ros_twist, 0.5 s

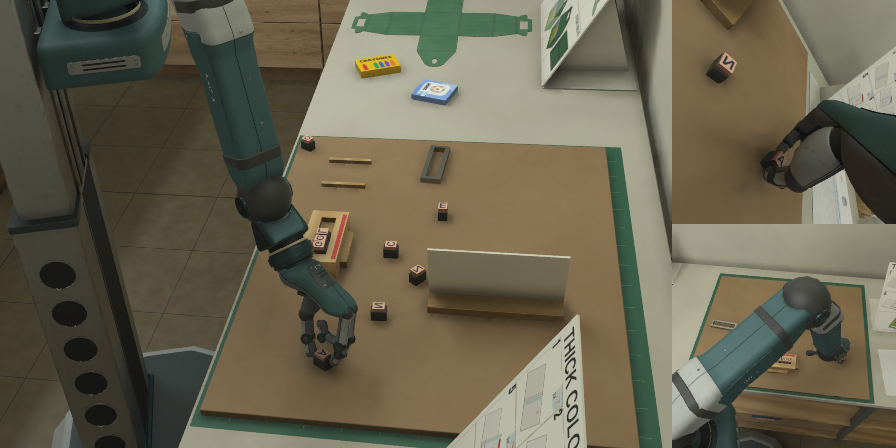R 336 -514 35, -20 -25 -95, 78 -62 0, 12, tips 15 27 125, 15 64 125, 6 44 72. Base. Camera 282 -1461 960, 7 80 -59, 99 -13 -6

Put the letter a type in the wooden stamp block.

twist: {linear: {x: 0.001, y: 0.002, z: -0.001}, angular: {x: -0.29, y: 0.19, z: 0.36}}
gripper: {position: 0.009}
thumb: {thumb_x: 0.000, thumb_y: 0.000, thumb_z: 0.000}
index: {index_x: 0.000, index_y: 0.000, index_z: 0.000}
middle: {middle_x: 0.000, middle_y: 0.000, middle_z: 0.000}
cmd_vel: {linear: {x: 0.000, y: 0.000}, angular: {z: 0.000}}
